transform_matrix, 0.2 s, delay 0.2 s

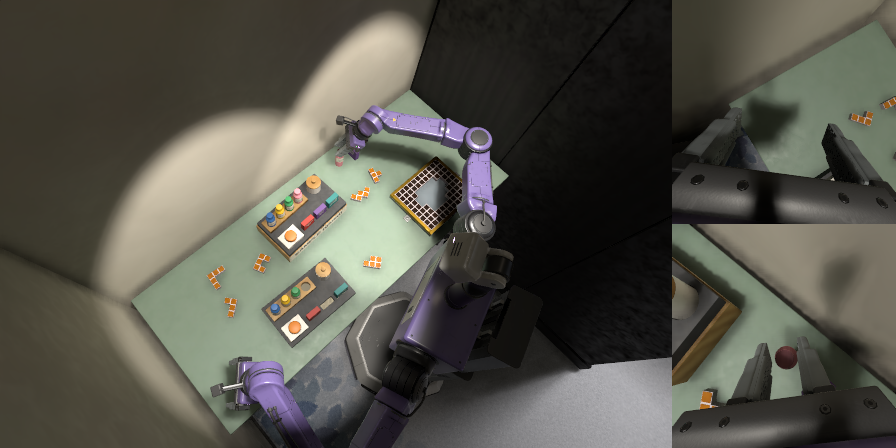R 597 -378 104, 44 27 -86, 53 -85 0, 32. L 459 470 244, 43 25 -87, 50 -87 0, 94. Base. Camera 264 386 1444, 14 -34 -93, -87 -48 5
right matrix: 0.730 0.525 0.437 0.597 0.451 -0.851 0.268 -0.378 0.513 0.002 -0.858 0.104; gripper: 0.032
left matrix: 0.750 0.500 0.434 0.459 0.435 -0.866 0.246 0.470 0.499 0.004 -0.867 0.244; gripper: 0.094
base: 0.000 0.000 0.000

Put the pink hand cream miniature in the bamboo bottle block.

right matrix: 0.730 0.525 0.438 0.597 0.451 -0.851 0.268 -0.378 0.513 0.002 -0.858 0.095; gripper: 0.029
left matrix: 0.750 0.500 0.434 0.459 0.435 -0.866 0.246 0.471 0.499 0.004 -0.867 0.243
